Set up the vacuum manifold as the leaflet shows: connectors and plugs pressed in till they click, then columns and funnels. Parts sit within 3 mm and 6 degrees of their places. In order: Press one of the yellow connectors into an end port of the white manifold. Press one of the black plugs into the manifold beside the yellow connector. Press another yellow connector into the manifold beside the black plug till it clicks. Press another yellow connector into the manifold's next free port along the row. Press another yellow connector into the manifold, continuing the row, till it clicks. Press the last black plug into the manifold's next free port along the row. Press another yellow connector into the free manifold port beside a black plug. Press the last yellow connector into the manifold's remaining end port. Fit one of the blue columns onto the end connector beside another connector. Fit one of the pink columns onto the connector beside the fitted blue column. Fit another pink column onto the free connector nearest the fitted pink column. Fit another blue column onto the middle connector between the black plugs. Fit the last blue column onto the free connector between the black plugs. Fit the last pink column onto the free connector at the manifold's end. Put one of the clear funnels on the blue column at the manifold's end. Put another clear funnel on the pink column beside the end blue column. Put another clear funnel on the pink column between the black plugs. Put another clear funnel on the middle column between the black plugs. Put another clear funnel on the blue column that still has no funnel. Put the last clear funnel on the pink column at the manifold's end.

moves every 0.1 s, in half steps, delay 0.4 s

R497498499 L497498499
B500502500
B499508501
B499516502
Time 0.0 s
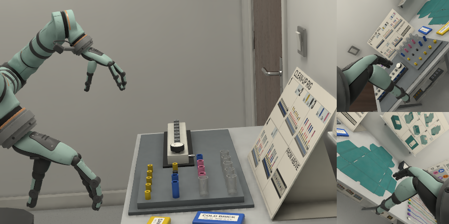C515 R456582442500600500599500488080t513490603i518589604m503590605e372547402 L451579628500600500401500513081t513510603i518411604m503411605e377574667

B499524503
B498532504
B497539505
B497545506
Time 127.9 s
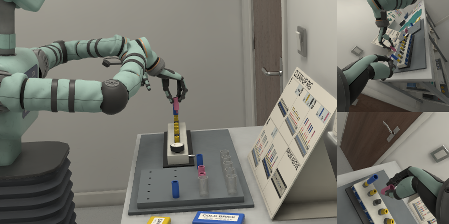C515 R499606691506600501595494530010t512528605i520549607m506551605e456582613 L472607737516597480438526574000t528435580i524408602m505466553e389577800

hold
hold
hold
R497496495
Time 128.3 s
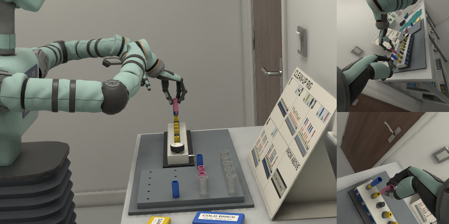C515 R499608693506600502595493530010t512528605i520549607m506551605e456583614 L472607737516597480438526574000t528435580i524408602m505466553e389577800

hold
hold
hold
hold
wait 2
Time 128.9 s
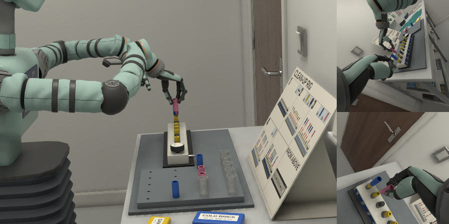C515 R499608693506600502595493530010t512528605i520549607m506551605e456583614 L472607737516597480438526574000t528435580i524408602m505466553e389577800

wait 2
R496502500
R495506503
R494506501
R496506497
R498506496
R498508496
R499510498
R499510498
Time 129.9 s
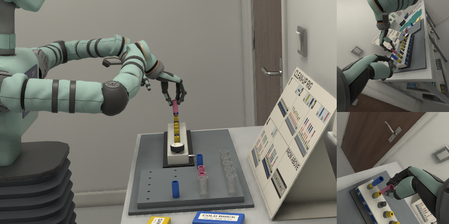C515 R499609693506600502595493530010t512528605i520549607m506551605e456584614 L472607737516597480438526574000t528435580i524408602m505466553e389577800

R498508496
R498506496
hold
R497500499
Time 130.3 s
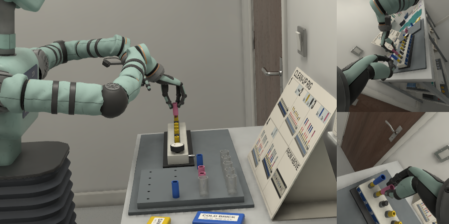C515 R499612693506600502595493530010t512528605i520549607m506551605e456585614 L472607737516597480438526574000t528435580i524408602m505466553e389577800

hold
hold
R498498496t501508498i499494498
Rt500503499i500498499m500499499
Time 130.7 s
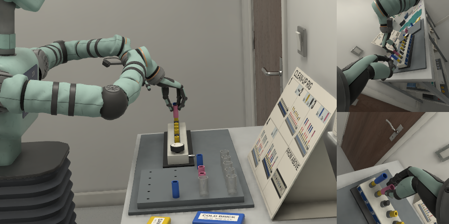C515 R499613693506600502595493530010t512528605i520549607m506551605e456586614 L472607737516597480438526574000t528435580i524408602m505466553e389577800

Rt500499500i500501500m500501500
R497496499t500499500i499501500m500502500
Rt500498500i499502500m500502500
Rt500498500i499502500m500503500
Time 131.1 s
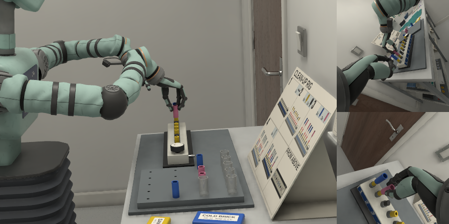C515 R499613693506600502595493530010t512528605i520549607m506551605e456586614 L472607737516597480438526574000t528435580i524408602m505466553e389577800

Rt501495499i500507499m500505500
R498494496t501491499i500511499m500510500
R498482496t501489499i500512499m500511500
R497470495t500492500m500507500
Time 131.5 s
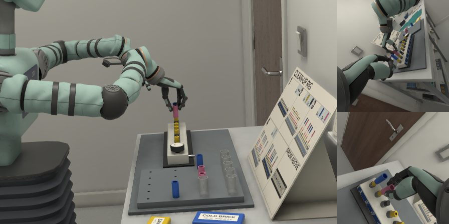C515 R499613693506600502595494530014t512526605i520551607m506553605e456586614 L472607737516597480438526574000t528435580i524408602m505466553e389577800

R500466473t500496500i500504500m500502500
R504468449i500501500
R507482423
R510498402
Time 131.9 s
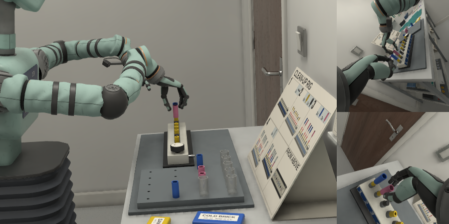C515 R499612693506600502595493530030t512518604i520561606m506562605e456586614 L472607737516597480438526574000t528435580i524408602m505466553e389577800

R512506392
R512508392
R511508395
R511508395
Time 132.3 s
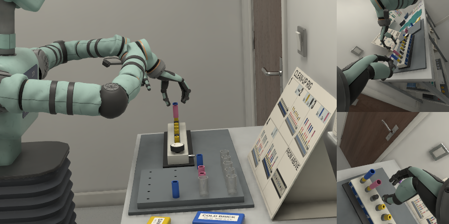C515 R500607683507600502595493530037t512514604i520565606m506564605e456584604 L472607737516597480438526574000t528435580i524408602m505466553e389577800

R513506394
R513506394
R512508392
R512508392
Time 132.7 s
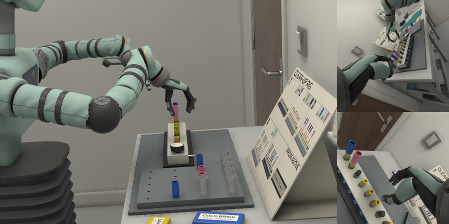C515 R504609656507600502595493530037t512514604i520565606m506564605e450588579 L472607737516597480438526574000t528435580i524408602m505466553e389577800

R511506395
R512506396
R513508394
R511508395
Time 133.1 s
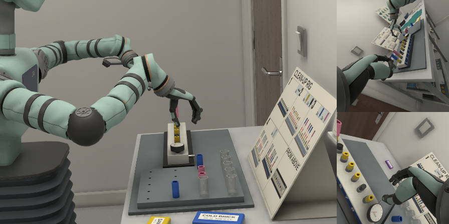C515 R507611632507600502595493530037t512514604i520565606m506564605e441590563 L472607737516597480438526574000t528435580i524408602m505466553e389577800

R510506402
R510506411
R509510427
R506514444
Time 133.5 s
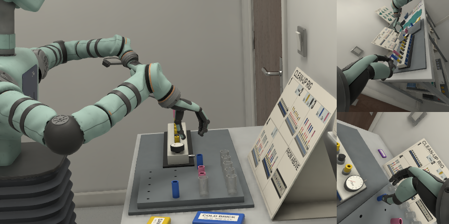C515 R510613609506600502595493530037t512514604i520565606m506564605e431589551 L472607737516597480438526574000t528435580i524408602m505466553e389577800

R502516463
R499518480
R498514492
R499506498
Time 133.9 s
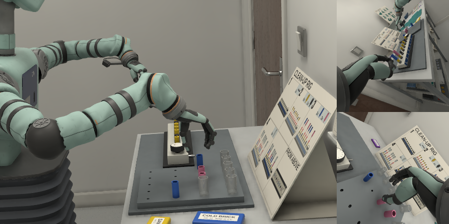C515 R512615592506600502595493530037t512514604i520565606m506564605e426589547 L472607736516597480438526574000t528435580i524408602m505466553e389577800

hold
R497498499
hold
hold
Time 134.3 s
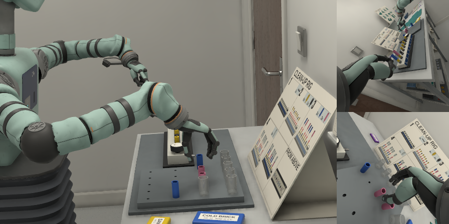C515 R513620587506600502595493530037t512514604i520565606m506564605e423590546 L472607736516597480438526574000t528435580i524408602m505466553e389577800

hold
hold
R498496501
R499496503
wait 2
R497498499
hold
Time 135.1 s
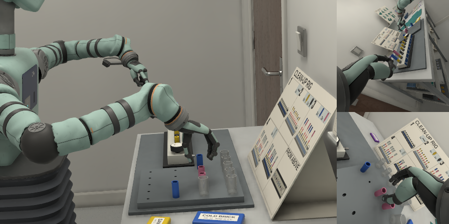C515 R513620587506600502595493530037t512514604i520565606m506564605e423591546 L472607736516597480438526574000t528435580i524408602m505466553e389577800

R497504499t500505500i500495500m500495500
R497514499
R497522499t500505500i500494500m500495500
R497526499t500504500i500494500m500495500
R497522499t500504500i500494500m500495500
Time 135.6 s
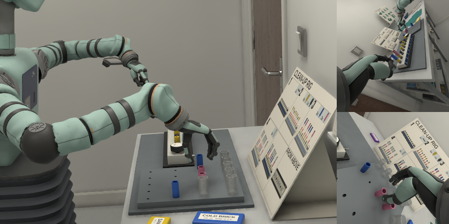C515 R513620587506600502595493530037t512514604i520565606m506564605e424591546 L472607736516597480438526574000t528435580i524408602m505466553e389577800

R498516501t500504500i500494500m500495500e499520507
R498510501t500504500i500494500m500495500
R497506499t500504500i500494500m500495500
Rt500504500i500494500m500495500
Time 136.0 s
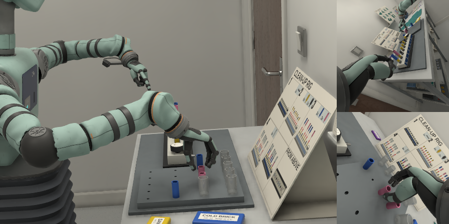C515 R513626587506600502595494530025t512520604i520557606m506558605e423593546 L472607736516597480438526574000t528435580i524408602m505466553e389577800

Rt500505500i500494500m500495500
Rt501500500i500499499m500495500
R498494501t500502500i500497499m500499500
R497486499t501507498i499495498m499498498
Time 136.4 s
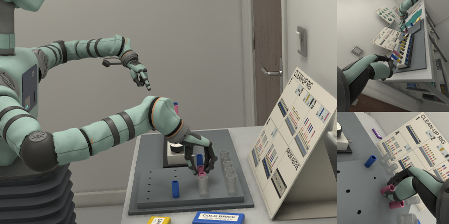C515 R513628587506600502595493530013t513524605i520550606m506551605e422596547 L472607737516597480438526574000t528435580i524408602m505466553e389577800

R497476499t501510497
R497464508t501508498i499496499
R495452522t500508498i499495499m500497499
R490448545
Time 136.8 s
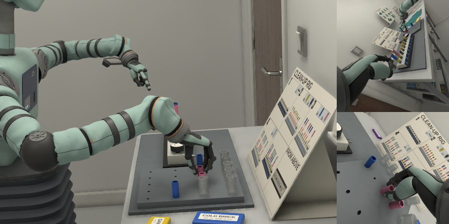C515 R513628587506600502595493530012t513524605i520549606m506549606e423596547 L472607737516597480438526574000t528435580i524408602m505466553e389577800

R486454571i499494498
R484464590t501508498
R482472595t502509498i498494498
R483478597502500499500t502510498m500496499
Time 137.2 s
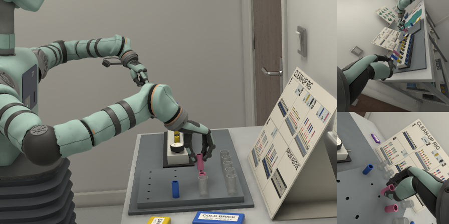C515 R512619591506600502595493530010t512526604i521548606m505549605e424592547 L472607736516597480438526574000t528435580i524408602m505466553e389577800

R483482597
R483486597
R483486597
R481486598
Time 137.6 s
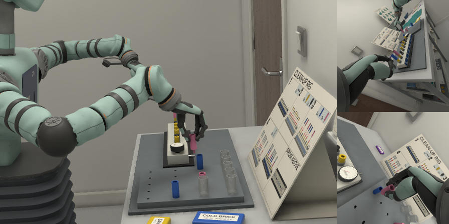C515 R509613611507600501595493530010t512526605i521548606m505549605e431589552 L472607737516597480438526574000t528435580i524408602m505466553e389577800

R482486595
R482486595
R482486595
R481486594
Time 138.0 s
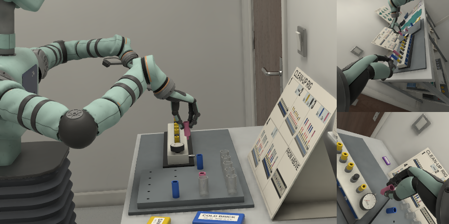C515 R505610636507600502595493530010t512526605i520548606m506549606e443588566 L472607737516597480438526574000t528435580i524408602m505466553e389577800

R483488588
R486488576e520498568
R488490562
R490496547
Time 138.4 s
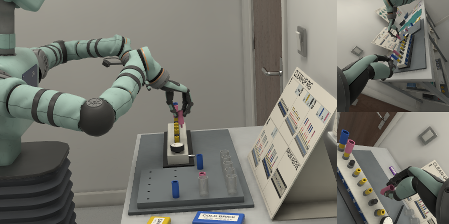C515 R502607655507600502595493530010t512526605i520548606m506549606e450586578 L472607737516597480438526574000t528435580i524408602m505466553e389577800

R492502533
R494504519
R495504509
R498502501
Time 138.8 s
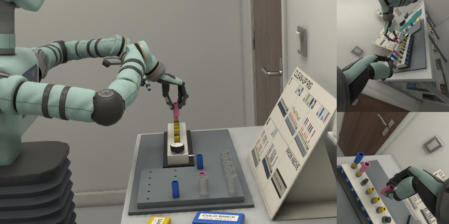C515 R500606671507600502595493530010t512526605i520548606m506549606e455585593 L472607737516597480438526574000t528435580i524408602m505466553e389577800

hold
R496498497
hold
hold
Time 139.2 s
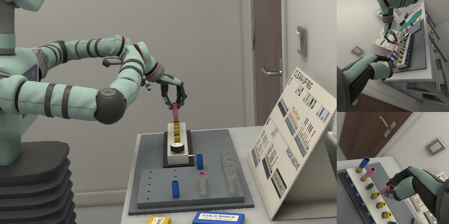C515 R499607676507600502595493530010t512526605i520548606m506549606e456585597 L472607737516597480438526574000t528435580i524408602m505466553e389577800

hold
hold
R498496496
hold
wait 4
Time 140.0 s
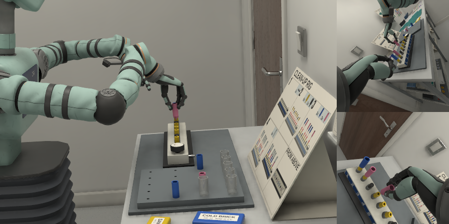C515 R499608675507600502595493530010t512526605i520548606m506549606e455585597 L472607737516597480438526574000t528435580i524408602m505466553e389577800

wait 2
R496502497
R496508497
R496508497
R497508499
R497508499
R496508497
R498508496
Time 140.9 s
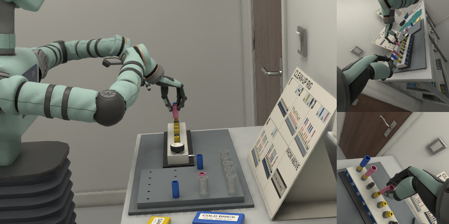C515 R499609675507600502595493530010t512526605i520548606m506549606e455586597 L472607737516597480438526574000t528435580i524408602m505466553e389577800

R499510498
R499510498
R499506498
R499502498
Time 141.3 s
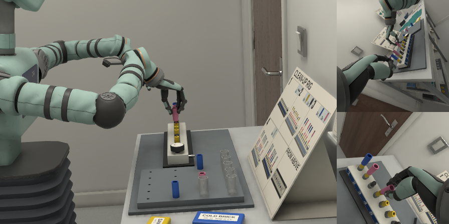C515 R499612675507600502595493530010t512526605i520548606m506549606e455588597 L472607737516597480438526574000t528435580i524408602m505466553e389577800

hold
R496500497
hold
hold
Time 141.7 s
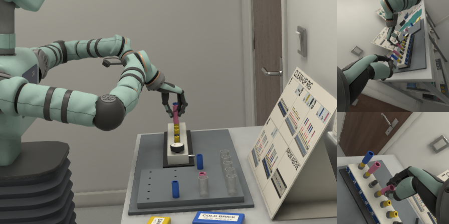C515 R499614675507600502595493530010t512526605i520548606m506549606e455589597 L472607737516597480438526574000t528435580i524408602m505466553e389577800

R499498498t501507498i499495498m500497498
R501496497t500502499i500498499m500499499
Rt500499500i500501500m500501500
Rt500499500i500502500m500502500
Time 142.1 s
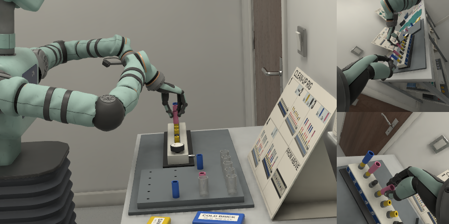C515 R499614675507600502595493530010t512526605i520548606m506549606e455589597 L472607737516597480438526574000t528435580i524408602m505466553e389577800

Rt500499500i500502500m500502500
Rt500498500i500503500m500503500
Rt500495500i499507500m500506500
R497494499t501491500i499512500m500511500
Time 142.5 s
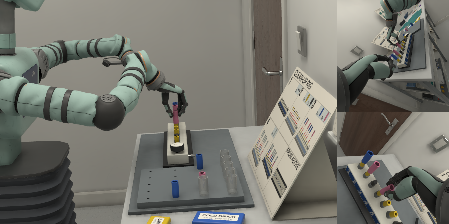C515 R499614675507600502595493530012t512524605i520549606m506549605e455589597 L472607737516597480438526574000t528435580i524408602m505466553e389577800

R497484499t501491500i500512500m500512500
R497472495t501495499i500508499
R498464477
R496462455
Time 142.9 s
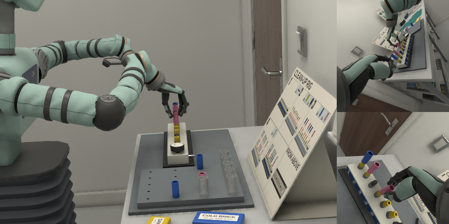C515 R499614675507600502595493530020t512521605i520554606m506554605e455589597 L472607737516597480438526574000t528435580i524408602m505466553e389577800

R495478429
R495498407
R495504398
R495506398
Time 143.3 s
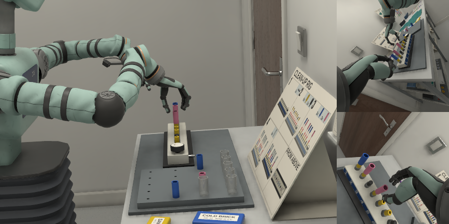C515 R499608672507600502595493530036t513515604i520564605m506564605e455586595 L472607737516597480438526574000t528435580i524408602m505466553e389577800

R494506401
R494506401
R496506400
R495506398
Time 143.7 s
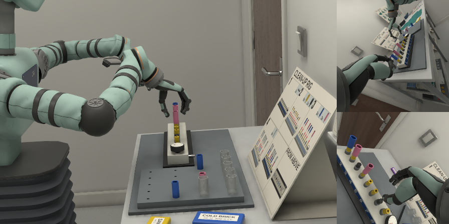C515 R499608649507600503595492530037t513515604i520564605m506564605e448587574 L472607737516597480438526574000t528435580i524408602m505466553e389577800

R495508398
R496508400e442504444
R494506401
R494506401
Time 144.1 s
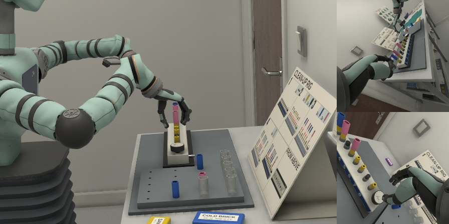C515 R498610627507600502595493530037t513515604i520564605m506564605e436588557 L472607737516597480438526574000t528435580i524408602m505466553e389577800

R494506401
R496506400
R496506400
R495506402
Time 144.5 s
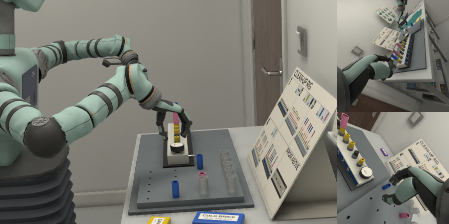C515 R497612605507600502595493530037t513515604i520564605m506564605e422587544 L472607737516597480438526574000t528435580i524408602m505466553e389577800

R495506407
R495506416e464496486
R496510431
R496514446
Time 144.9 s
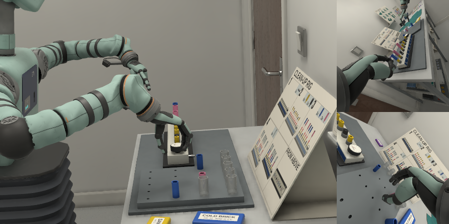C515 R496614583507600503595493530037t513515604i520564605m506564605e409583536 L472607736516597480438526574000t528435580i524408602m505466553e389577800

R497516466
R498518483
R499512494
R497506499
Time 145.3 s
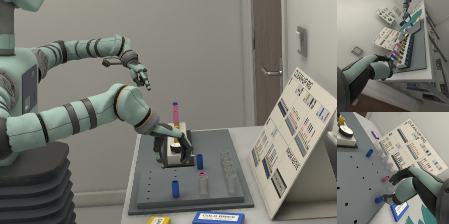C515 R496616568507600503595493530037t513515604i520564605m506564605e403582534 L472607736516597480438526574000t528435580i524408602m505466553e389577800

hold
hold
hold
hold
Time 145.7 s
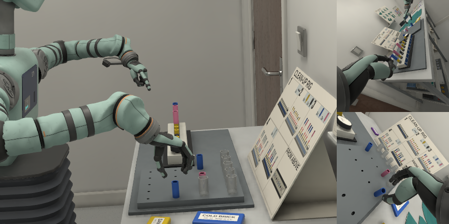C515 R496620564507600502595493530037t513515604i520564605m506564605e401584534 L472607736516597480438526574000t528435580i524408602m505466553e389577800

hold
R498498501
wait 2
R498508501t500502501i500498501m500497500
R498520501t500504501i500496501m500495500
R496526502t500505500i500495500m500495500
R498524501t500505500i500493500m500495500
R497518499t500505500i500493500m500495500
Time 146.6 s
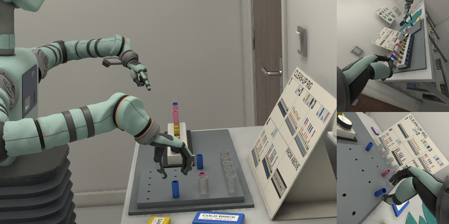C515 R496620564507600502595493530037t513515604i520564605m506564605e401584534 L472607736516597480438526574000t528435580i524408602m505466553e389577800

R497512499i500494500m500495500
R498506501t500504500i500493500m500495500
R498502501t500505500i500493500m500494500
Ri500493500m500494500
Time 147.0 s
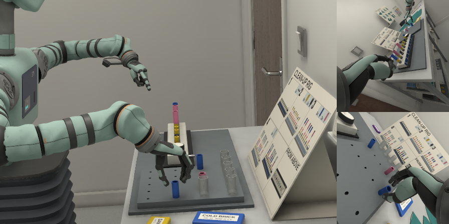C515 R496626565507600502595493530027t513519604i520559606m506559605e401587534 L472607736516597480438526574000t528435580i524408602m505466553e389577800

Rt500505500i500493500m500494500
Rt499500500i500498499m500494500
R497492499t500503499i499495498m500499499
R497482499t500508498i499494498m499498499
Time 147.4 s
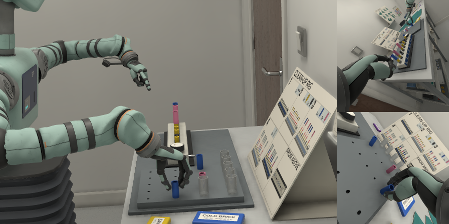C515 R496628565507600502595493530016t513524605i520551606m506553606e401588534 L472607736516597480438526574000t528435580i524408602m505466553e389577800

R497472504t501511497m499498498
R498460519t501509498m500498499
R499454538
R501462566
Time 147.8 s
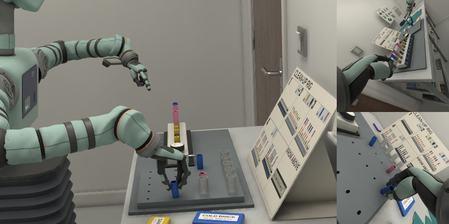C515 R496628564507600502595493530012t513523605i520548606m506548606e401588534 L472607736516597480438526574000t528435580i524408602m505466553e389577800

R501474589t502509498i498494498m500497499
R501480599
R502480601t502510497m499496498
R501480599
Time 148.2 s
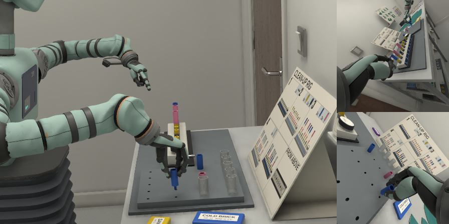C515 R496619571507600502595493530010t512525605i521548606m506549605e404584535 L472607736516597480438526574000t528435580i524408602m505466553e389577800

R499480598
R500482600i499493497e564518545
R501482599e567516552
R501482598e564508554
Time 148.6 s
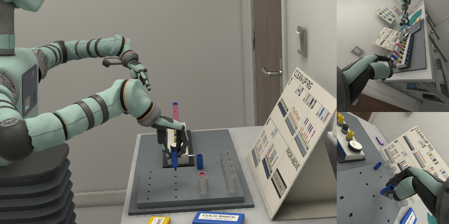C515 R497616590507600502595493530010t513525605i520548606m506549605e413586538 L472607736516597480438526574000t528435580i524408602m505466553e389577800

R501480598e565502560
R501480598e564500567
R501484598
R501484599
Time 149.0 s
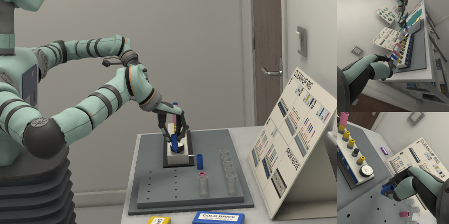C515 R497612612507600502595493530010t513525605i521547606m505548605e427588548 L472607736516597480438526574000t528435580i524408602m505466553e389577800

R501484598
R498486592
R499488585
R499490572
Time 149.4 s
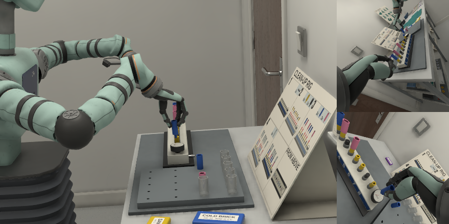C515 R498609634507600502595493530009t513525605i521547606m505548605e441588562 L472607737516597480438526574000t528435580i524408602m505466553e389577800

R498494556
R499500538
R499504525
R498504514
